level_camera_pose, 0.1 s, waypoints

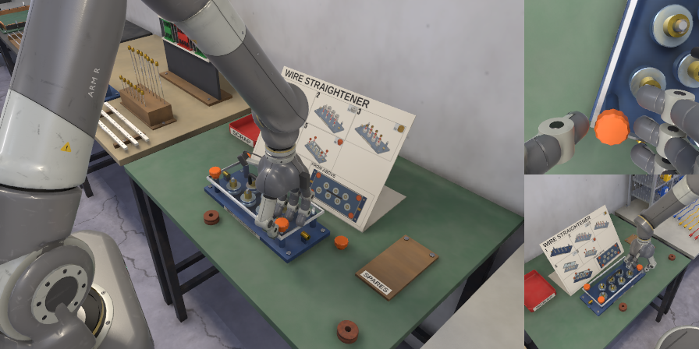R 20 632 671, 0 100 0, 58 0 81, 40, tips 0 -33 176, 30 30 178, 0 31 179, -30 30 178. Base. Camera 725, -2 60 80, 100 4 0
R505658418500600500558500581040t500500500i500500500m500500500r500500500 B500500500

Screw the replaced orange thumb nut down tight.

R505658418500600500490500600041t500499500
